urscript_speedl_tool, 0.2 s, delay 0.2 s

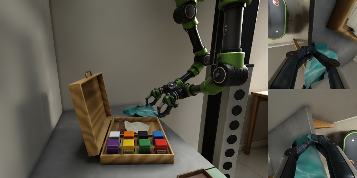R 113 376 1094, -55 82 19, 84 53 13, 0, tips 0 -6 146, 12 5 147, -12 3 147. L 175 377 883, -50 86 -2, -84 -49 -25, 0, tips 0 5 146, 12 -4 147, -12 -5 147. Base. Camera 399, 0 22 98, 100 0 0

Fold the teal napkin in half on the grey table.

speedl(in_tool([0.011, -0.054, -0.053, -0.13, 0.11, 0.03]), a=5) # right
rq_move(255) # right
set_thumb([0.000, 0.003, -0.005]) # right
set_index([0.000, -0.003, -0.005]) # right
set_middle([0.000, -0.006, -0.006]) # right
speedl(in_tool([-0.008, 0.062, -0.050, 0.14, -0.11, 0.04]), a=5) # left
rq_move(255) # left
set_thumb([0.000, 0.000, 0.000]) # left
set_index([0.000, 0.000, 0.000]) # left
set_middle([0.000, 0.000, 0.000]) # left
set_base([0.000, 0.000, 0.00])
